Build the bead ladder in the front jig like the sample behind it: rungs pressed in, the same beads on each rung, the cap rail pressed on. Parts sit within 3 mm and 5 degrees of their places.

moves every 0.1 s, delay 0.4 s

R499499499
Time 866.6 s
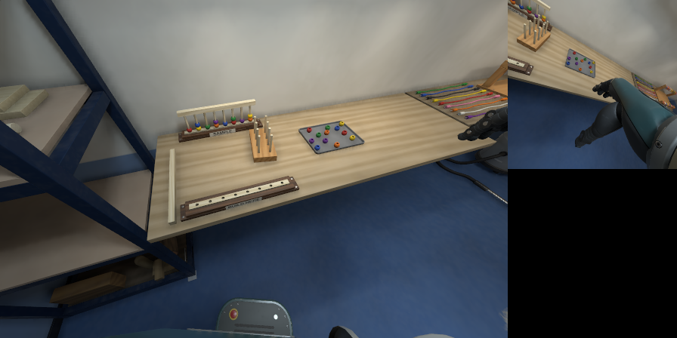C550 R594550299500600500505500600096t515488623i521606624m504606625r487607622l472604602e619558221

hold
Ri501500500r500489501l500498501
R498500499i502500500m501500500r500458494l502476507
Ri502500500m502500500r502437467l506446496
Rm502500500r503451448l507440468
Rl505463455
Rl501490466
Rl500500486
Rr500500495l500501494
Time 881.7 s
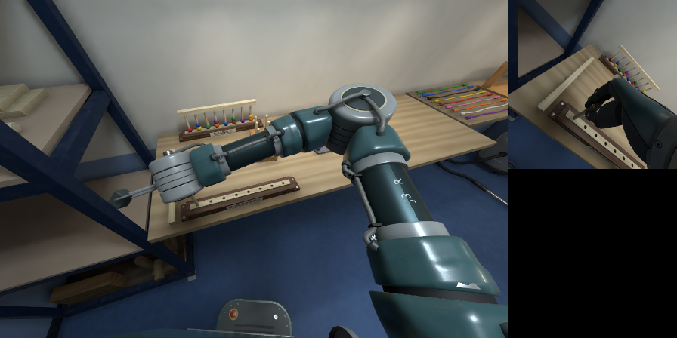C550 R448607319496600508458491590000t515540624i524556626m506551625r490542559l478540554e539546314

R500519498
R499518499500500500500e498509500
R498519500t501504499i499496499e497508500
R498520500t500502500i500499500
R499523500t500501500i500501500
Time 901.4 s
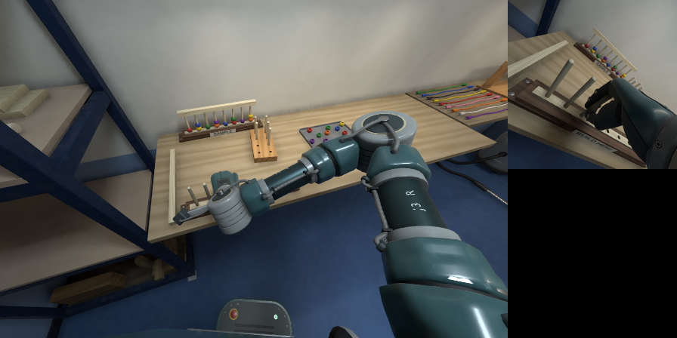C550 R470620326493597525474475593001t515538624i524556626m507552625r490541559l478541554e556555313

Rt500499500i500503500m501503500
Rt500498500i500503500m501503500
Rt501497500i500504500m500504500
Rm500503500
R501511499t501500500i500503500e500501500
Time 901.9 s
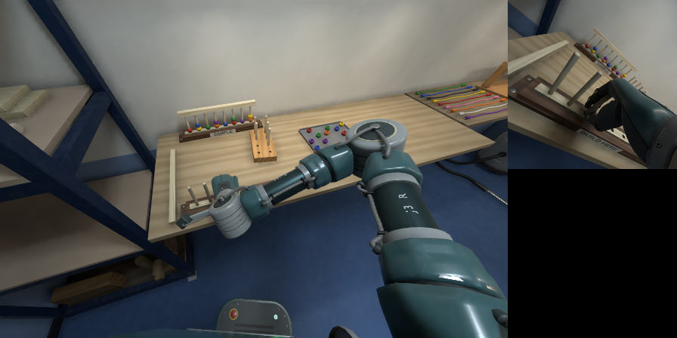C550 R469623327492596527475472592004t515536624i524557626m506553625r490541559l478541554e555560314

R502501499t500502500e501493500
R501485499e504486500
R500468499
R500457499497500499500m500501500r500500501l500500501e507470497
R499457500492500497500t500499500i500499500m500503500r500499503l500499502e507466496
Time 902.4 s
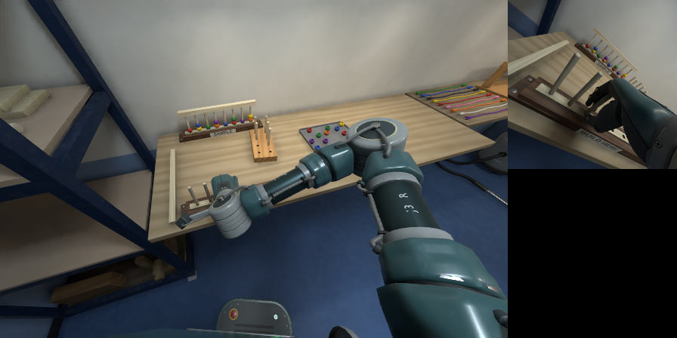C550 R470622326493596526474473593011t516534624i524562626m507558625r490541559l478541554e555558313

R498460502488500496500r500499505l500499504e507468495
R499464504485500495500t500498501l501498503
R506473515486500496500l501499503
R515483528490500497500r500500502
R524493539495500499500
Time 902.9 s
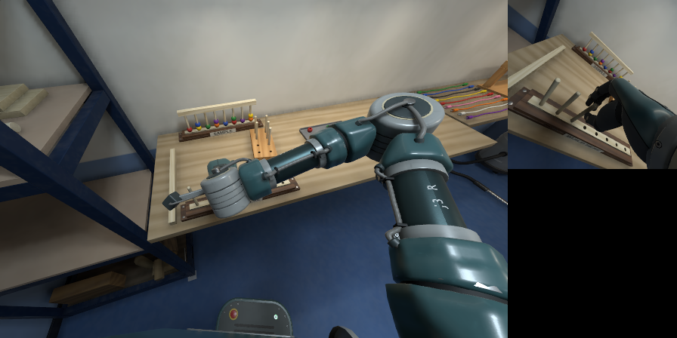C550 R470605326495598518474482595011t515534624i524562626m507560625r490541561l478540556e558546312

R527499544498500500500e526505491
R528503545e522507492
R527503545e519507493
R527504545e516509494
R528503545e512507495
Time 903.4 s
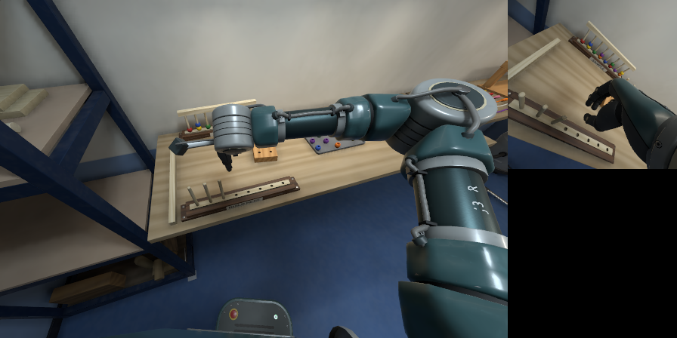C550 R478595338500600500473500596013t515533625i524561626m507561625r490540566l479539559e566540308

R529503545
R528503545
R527503545
R527502545
R526502543e494506504
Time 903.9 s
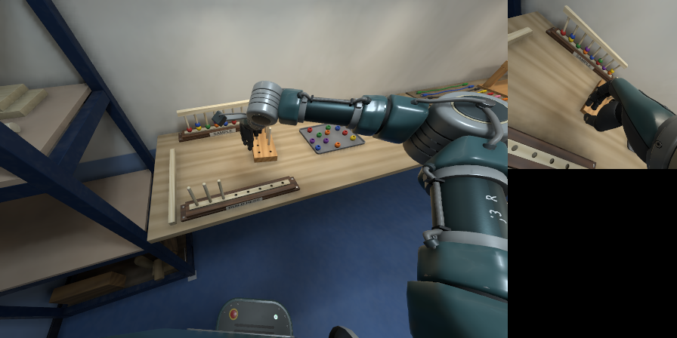C550 R494597362500600499473501596013t515533625i524561626m507561625r490540566l479539559e575543304

R524502540e491504505
R519501532
R513501522
R507500512
hold
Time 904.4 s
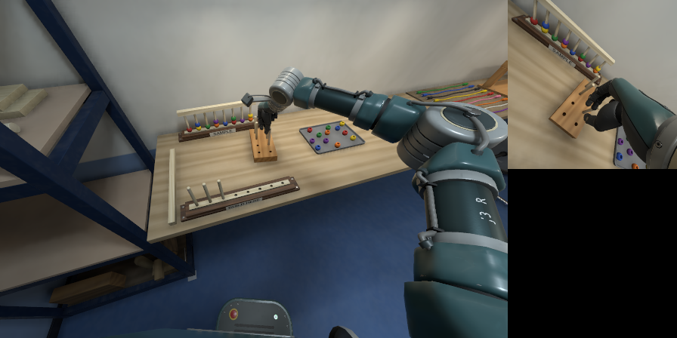C550 R509599386500600499473501596013t515533625i524561626m507561625r490540566l479539559e575547304

hold
hold
hold
hold
hold
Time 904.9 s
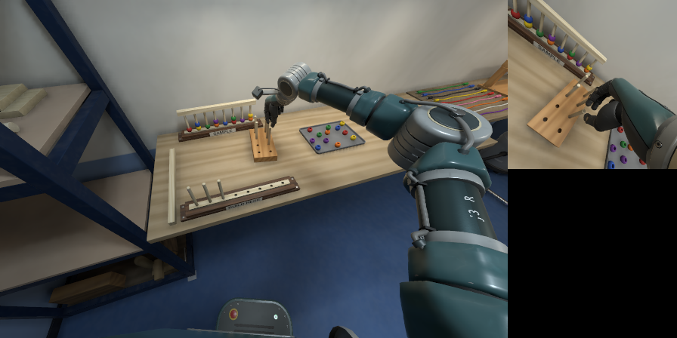C550 R514599395500600500473500596013t515533625i524561626m507561625r490540566l479539559e572548306

hold
R499508499
R499516499
R499519499
R498516499t500504500i500496500m500498501
R498510498t500506500i500494500m500496501
R499504498t500506500i500494500m500495500
Rt500506500i500493500m500494500
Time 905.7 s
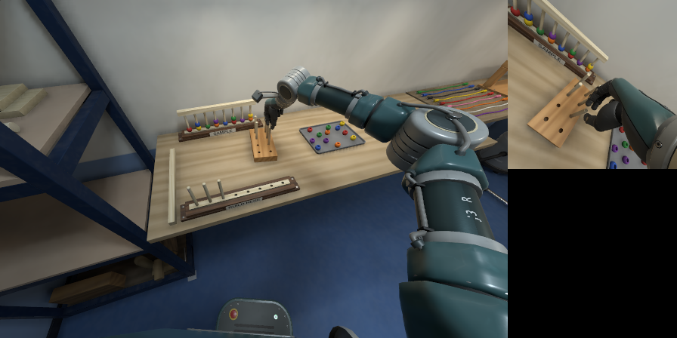C550 R514603395500600500473500596013t515533625i524561626m507561625r490540566l479539559e572551306

R499500499t500501499i500494499
Rt500505498i499497498m499497498
Rt500508497r500500497l500500498
R499499499t501510497i499499499m500497498l501500497
R499494498t501508498r500500497
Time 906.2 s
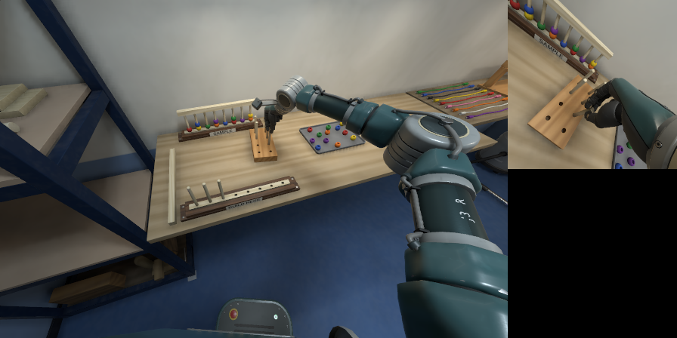C550 R514607395500600500473500596003t515538625i524555626m507557626r490540566l479539559e572552306

R499486498i499497499r500500497l501501497
R499477499
R497472496e499487500
R491481480t500506498r500501498l500501499e507487496
R484493463e514490492
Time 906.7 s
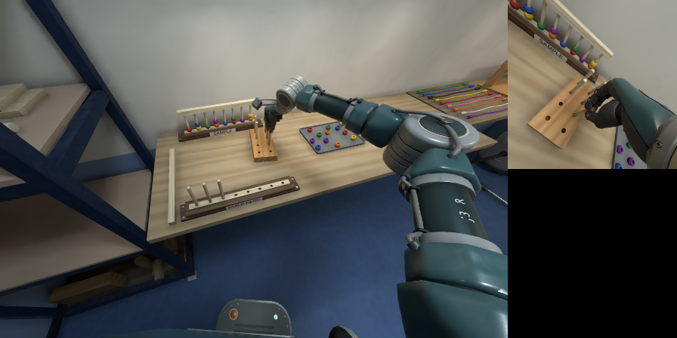C550 R514607395500600500473500596001t516539624i524554625m507556626r490540563l479539557e572552306

R480500452e514494492
R478500448e513495492
R477501447e511495493
R477501448
R476500448
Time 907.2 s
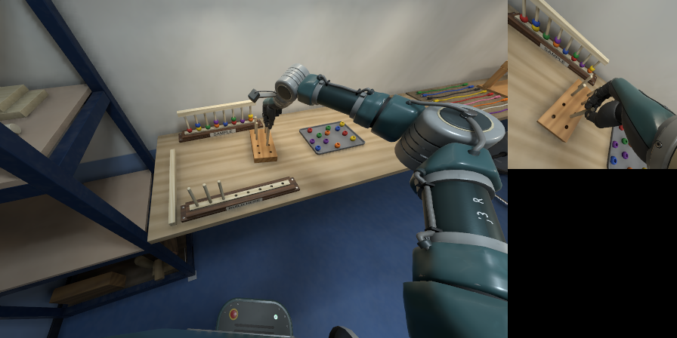C550 R511598387500600500473500596001t516539624i524554625m507556626r490541560l479541554e575547304

R477500448
R477501447e497495501
R477501448e493493503
R478500451e489494505
R479500455e486497507
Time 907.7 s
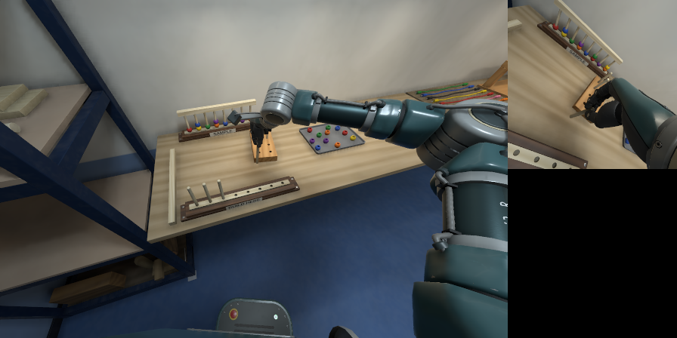C550 R499598361500600501473499596001t516539624i524554625m507556626r490541559l479541554e580544301

R484501465e487498506
R489501476e491498504
R495500488
hold
R499500499
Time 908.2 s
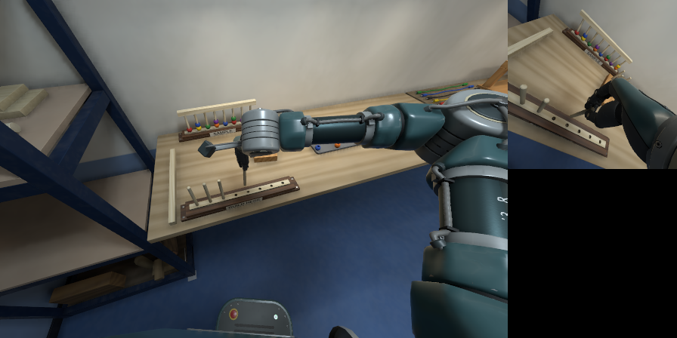C550 R487598335500600500473500596001t516539624i524554625m507556626r490541559l479541554e576541303

hold
hold
hold
R490503499
R483506499
R486507499
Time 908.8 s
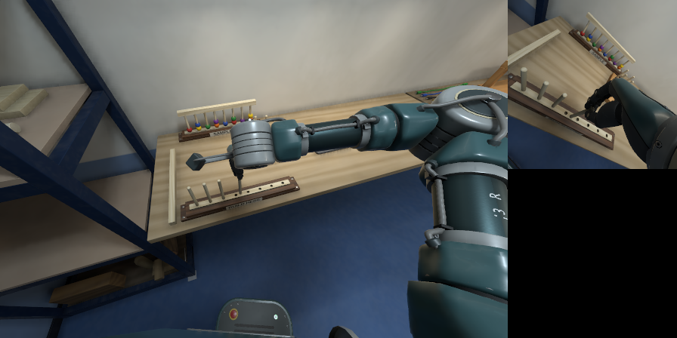C550 R485598329500600500473500596001t516539624i524554625m507556626r490541559l479541554e574541304

R495506499
R500506499
R500507499
R499506499
hold
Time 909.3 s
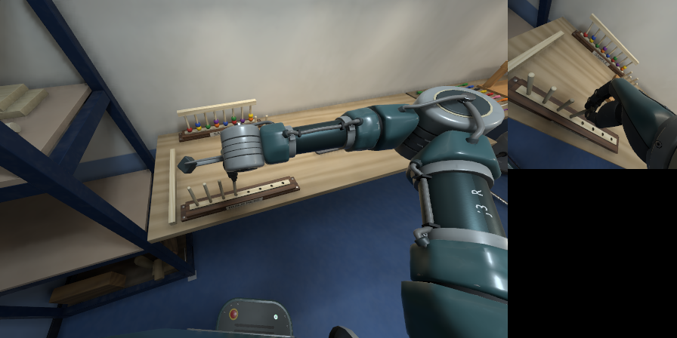C550 R481601329500600500473500596001t516539624i524554625m507556626r490541559l479541554e570542307

hold
hold
R499511498504500501500
R499521497509500502500t499507498i500498500m499496498r500501499
R500525496512500503500
R499525496512500503500e500520502
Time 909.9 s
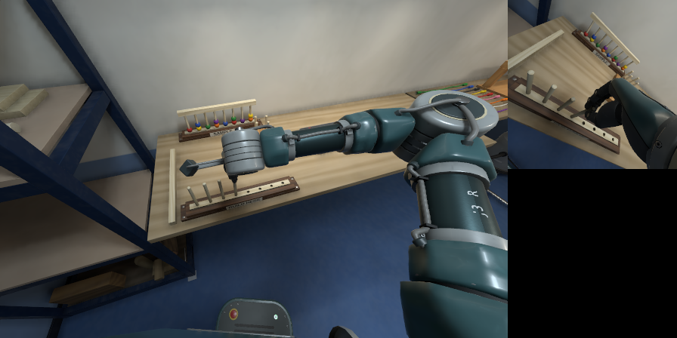C550 R480602329500600500473500596001t516539624i523554625m507556625r490541559l479541554e569543307

R499524496511500504500t501505498i499495498e499521501
R499524496511500503500e498521502
R499521496507500502500
R498519497
R499519499
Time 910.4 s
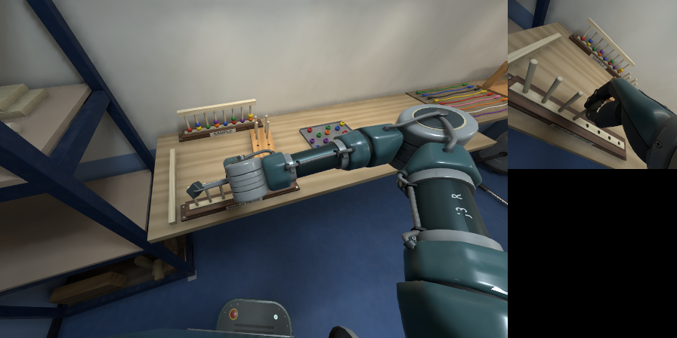C550 R480611329496599515474485595000t514541624i525556626m506553624r490542559l479541554e569550308

R499521500t500504499i499498499
R499521500t500502500i500499500
R499523499t500501499i500501500
R499523499t500501499i500502500m500503501
Rt500500499i500502500m500504501
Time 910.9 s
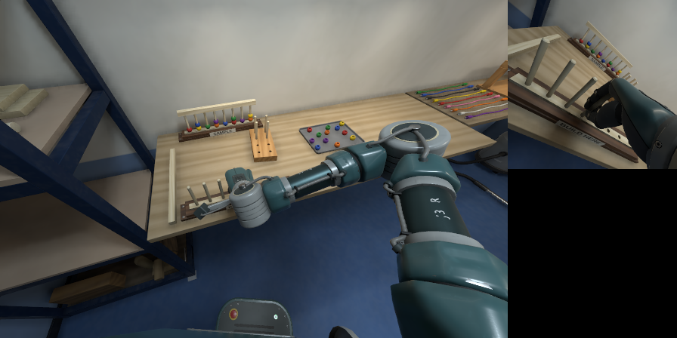C550 R480620329493597525474474593000t515540624i525554625m505550623r490542559l479541554e568558309

Rt500499500i500503500m500505501
Rt500498500i500504500m500507502
Rt500498500i500504500m500509502
Ri500504500m500509503
R500512499m500505501e501500500
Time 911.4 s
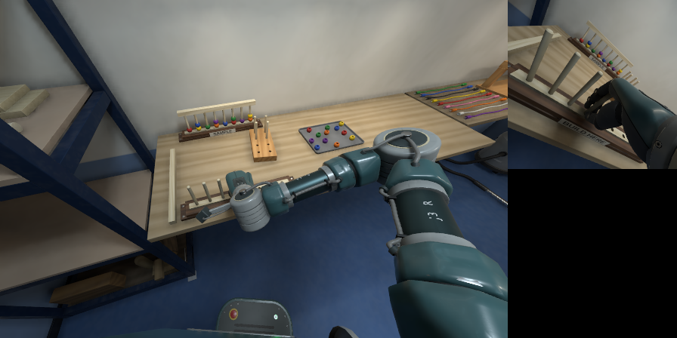C550 R480623330493596527475472593001t515537624i525556625m505550622r490542559l479541554e568561310

R502501498e501495499
R502487499t500501500e503487499
R500471499i500499500m500499500
R499459499498500499500m500497500
R499456499494500498500e505465497
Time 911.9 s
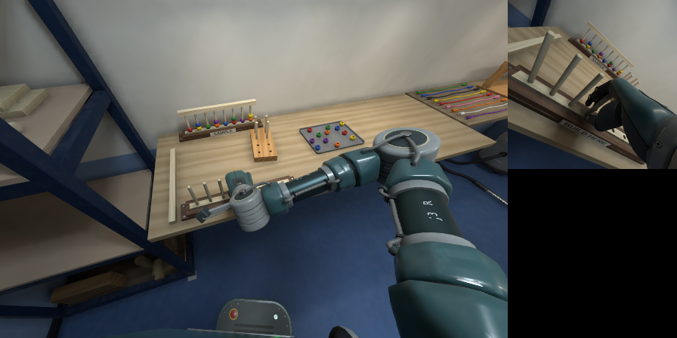C550 R480622329492596526475472593010t515535624i525561625m505559624r490542559l479541554e568561309

R499459502489500496500t500499500m501499500r500499503l500499502e503464496
R498464504485500495500t500498500i499500500m501502501r500499505l500499504e501466495
R500472513486500496500l500499504e502479495
R504480528489500497500t500498500m500502501r500499503l501499503e507488495
R509491541493500498500r500500502l500500502e508497496
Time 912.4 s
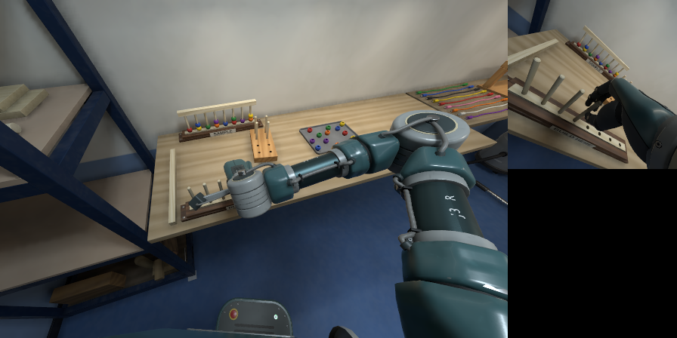C550 R481608328494598521474478594008t515536624i525560625m505558624r490542559l479541554e570550308

R512499548r500500502l500500501
R512503550m500501500
R512504550
R512504550e497508503
R512503550e494506504
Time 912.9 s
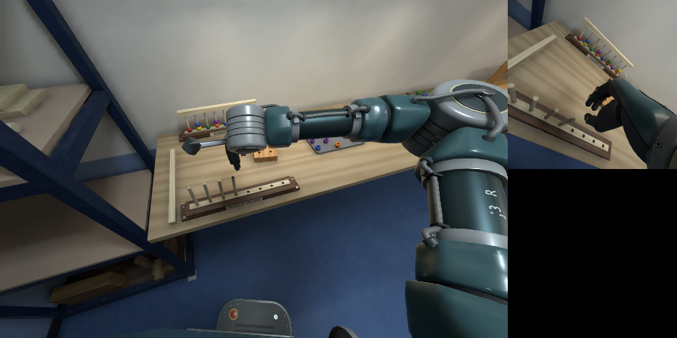C550 R483595339500600500473500596012t514533624i524561625m506560625r490540564l479539559e571539305

R512503551e491506505
R511504551
R512503551
R511502550
R511503548
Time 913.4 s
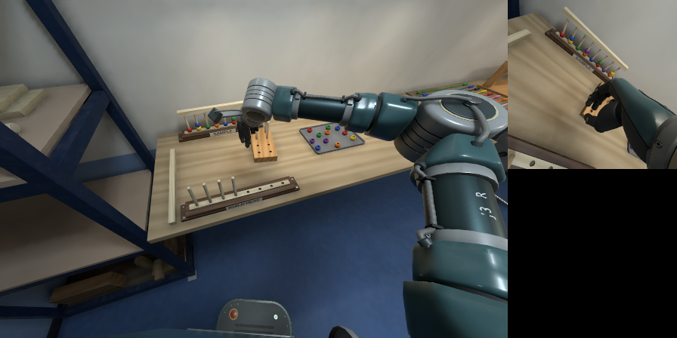C550 R490597366500600499473501596012t514533624i524561625m506561625r490541566l478539559e571543306

R510502544
R508502536e473506508
R505501526
R502500514
hold
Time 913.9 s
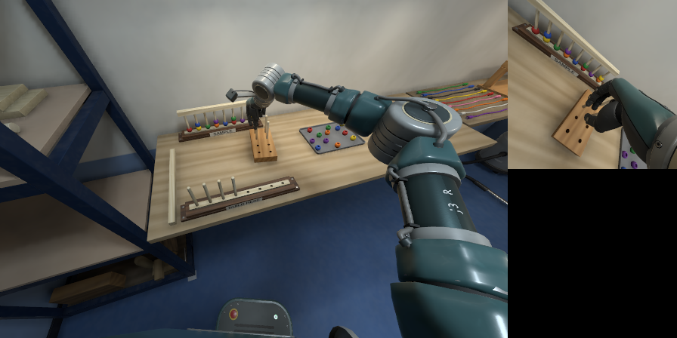C550 R498599393500600499473501596013t514533624i524561625m506561625r490541566l478539559e562548310

R499500499
hold
hold
R498504499
R498512499
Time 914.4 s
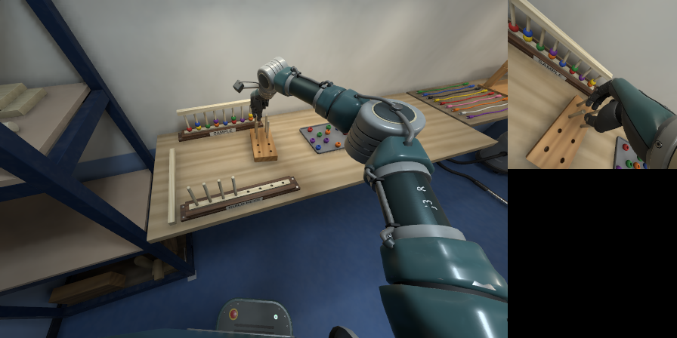C550 R501599405500600500473500596013t514533624i524561625m506561625r490541566l478539559e553549312

R498517498
R499517498
R499512499t501504500i500495500m500496500
R499507499
Ri500495500m500496500
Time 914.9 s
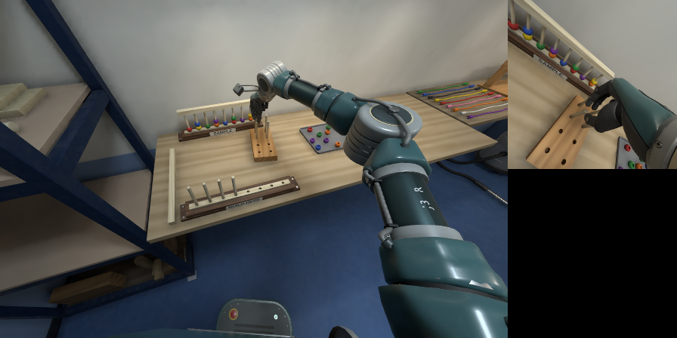C550 R501602405500600500473500596013t514533624i524561625m506561625r490541566l478539559e553551313

Rt500503500i500495500m500496500
Rt500503500i500495500m500496500
Rt500499500m501500500
Rt500504499i499499499m500499499r500500499
R499496498t501506498i499499499m500498499r500500497l501500497
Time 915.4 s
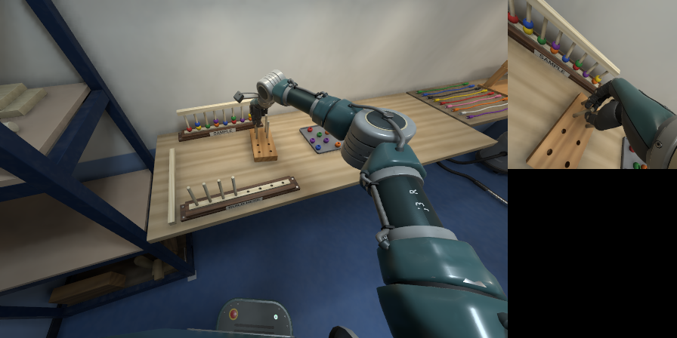C550 R501607405500600500473500596004t515536624i524556626m506557625r490541566l478539559e553554313

R499490498t501507498i499498499m500497499
R499481498t500505499m500497499r500500497
R499473498t500504499r500500497l500501498
R498476486
R497488466r500501498l500501498e527487493
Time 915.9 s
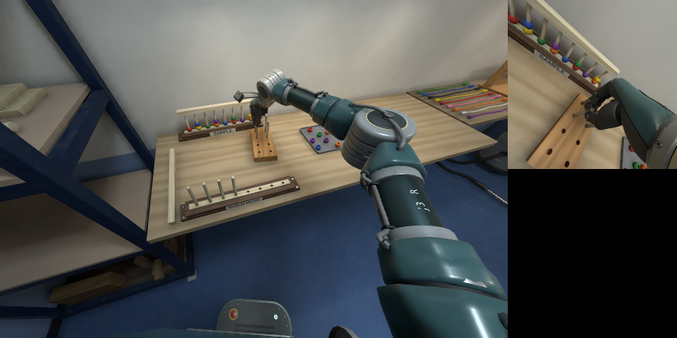C550 R501606405500600500473500596002t515538624i524553626m506556625r490541564l479539558e553554313

R497499450e538489488
R497500444t500505498e536490487
R496502442
R495501442
R495501442r499500499
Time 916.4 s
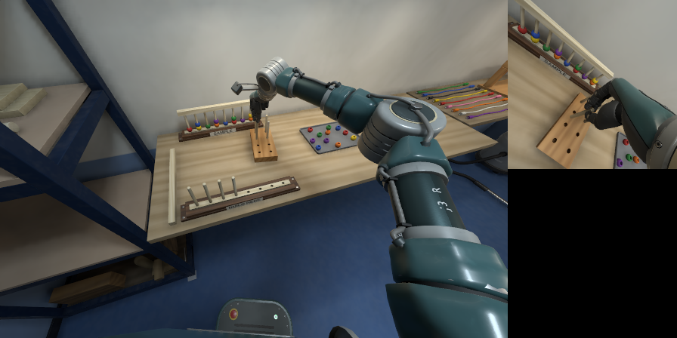C550 R500598396501600500473500596002t515537624i524553626m506555625r490541560l479541554e559548311

R495501442e521495488
R495501442e518495489
R495501442e516496490
R495501444e512497492
R495501447e509496494
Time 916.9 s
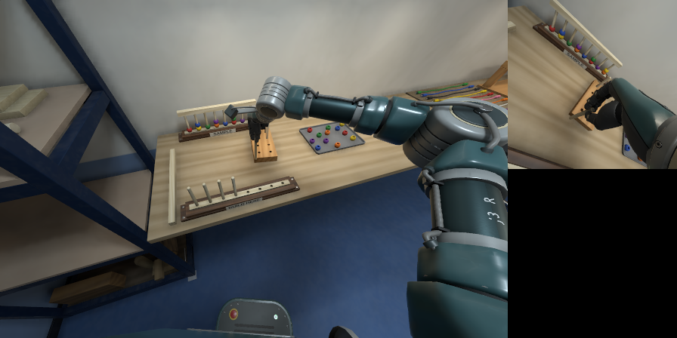C550 R498598367500600501473499596001t515538624i524553626m506555625r490541559l479541554e576545304

R496500457e506497496
R497500468e502498498
R498500482
R498500492
hold
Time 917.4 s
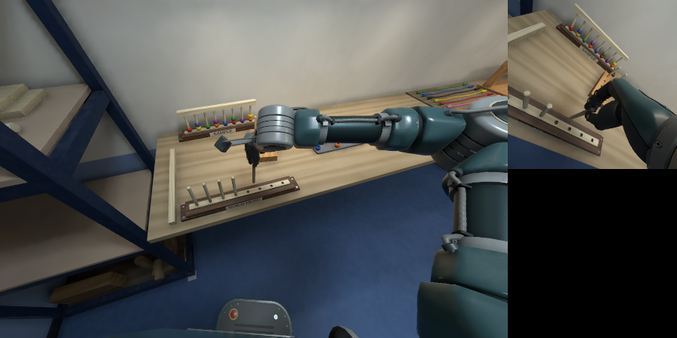C550 R496598338500600501473499596001t515538624i524553626m506555625r490541559l478541554e583542299

hold
R497500499
R489503501
R482506503
R485507502m499496498r500501500
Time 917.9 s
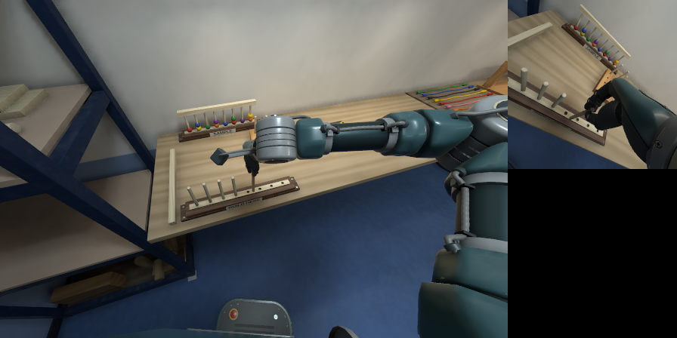C550 R495598332500600500473500596001t515538624i524553626m506555625r490541559l478541554e584542299

R494506500
R499506498
R500507498
R499506499
hold
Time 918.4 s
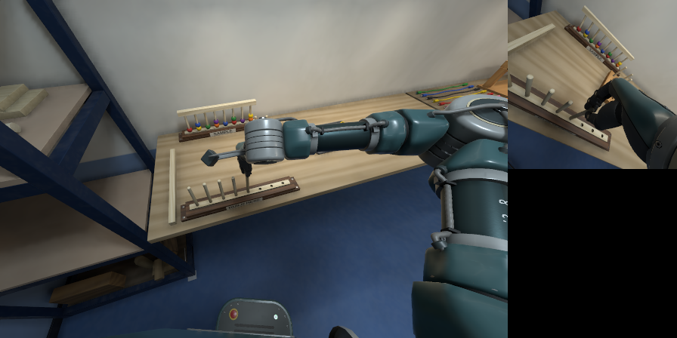C550 R490601333501600500473500596001t515538624i524553626m506555625r490542559l478541554e579543302

R499502499500500500500
hold
R499503498501500500500
R500511497504500501500
R500519496509500503500
R501523496511500504500t500504499m501498499e505519498
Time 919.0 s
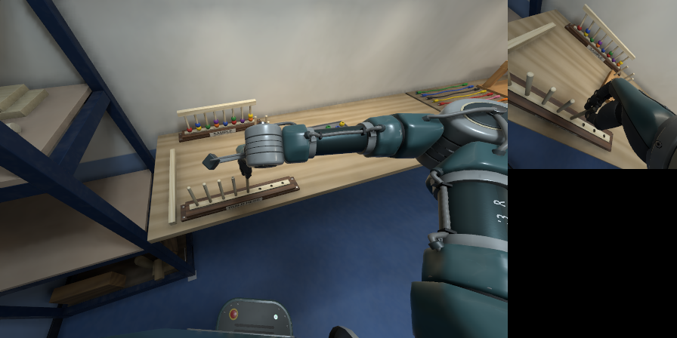C550 R490603333500600500473500596000t515538624i524553625m505554625r490542559l479541554e579544302

R501524495511500503500
R500525495512500503500
R500524495511500503500
R500521496507500503500
R500518498
